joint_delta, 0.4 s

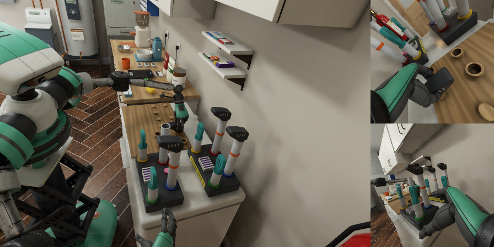R joints 47 42 -19 50 128 -95 -38, 516 -286 178, -35 82 -45, 71 55 45, 96, tips 15 -12 123, 21 106 124, 4 106 125, -13 107 122, -28 104 102. L joints 80 49 -80 43 121 -76 -83, 580 388 77, 0 0 -100, -35 94 0, 37, tips 15 -20 124, 23 -72 126, 6 -72 126, -10 -40 59, -21 -40 53. Torso joints 295. Base. Camera 551 -626 857, 6 80 -60, 99 2 12

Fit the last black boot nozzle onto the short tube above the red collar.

Rt500500500 L579542473588499475581486t501488498i499506499m500506498r500499499l500499498 B500500500
